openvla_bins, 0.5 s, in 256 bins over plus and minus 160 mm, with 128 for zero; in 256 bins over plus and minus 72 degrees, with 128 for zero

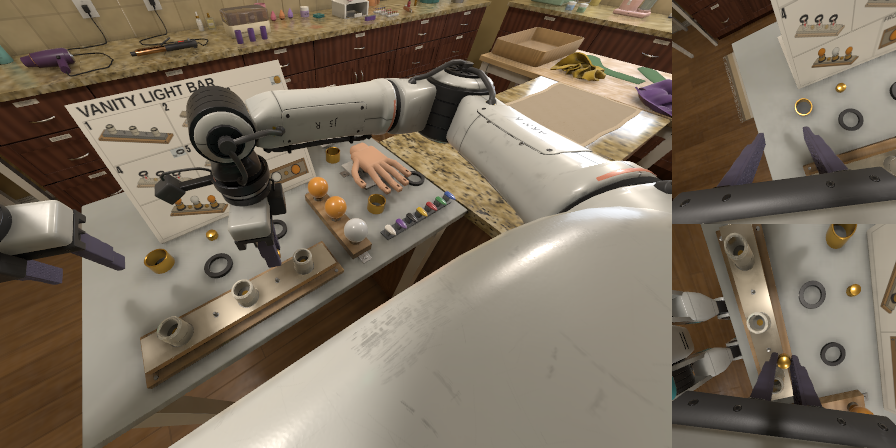R -119 56 457, 1 62 79, -20 -77 61, 24. L -396 70 382, -24 39 89, 92 -20 33, 70. Base. Head -32 52. Camera 1333, 0 -62 -78

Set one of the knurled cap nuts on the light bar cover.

130 154 122 128 118 115 26 128 128 128 128 128 128 139 128 128 128 128 128
